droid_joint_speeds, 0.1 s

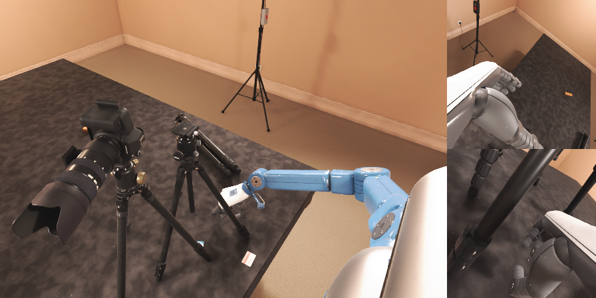R joints 16 60 -38 84 87 -37 -41, 655 -492 823, 1 1 -100, 79 62 1, 27, tips 23 33 155, 23 100 157, 9 62 105, -14 57 94, -31 56 85. L joints 101 46 -51 88 -101 93 -73, 812 248 1698, 31 -77 -56, -72 -58 39, 136, tips 21 15 175, 30 -148 177, 6 -149 178, -18 -150 173, -40 -147 146. Torso joints 571. Camera 202 214 1980, 43 -62 -65, -81 -58 1

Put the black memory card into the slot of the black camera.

[0.14, -0.15, 0.07, -0.22, 0.40, -0.38, -0.86, 0.80, 0.000, 0.000, 0.000, 0.000, 0.000, 0.000, 0.000, 0.000, 0.000, 0.000, 0.000, 0.000, 0.000, 0.000, 0.000, 0.00, 0.00, 0.00, 0.00, 0.00, 0.00, 0.00, 0.00, 0.000, 0.000, 0.000, 0.000, 0.000, 0.000, 0.000, 0.000, 0.000, 0.000, 0.000, 0.000, 0.000, 0.000, 0.000, 0.000]
